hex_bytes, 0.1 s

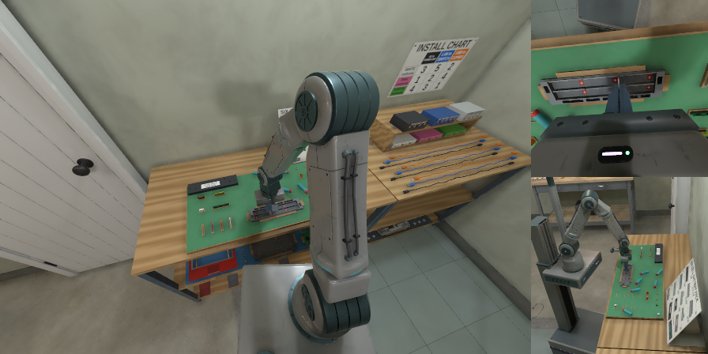R 16 664 403, 0 100 0, -96 0 -27, 1. Base. Camera 720, 0 75 66, 100 0 0

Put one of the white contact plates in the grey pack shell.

7FC7FD819800800800FFC800800800
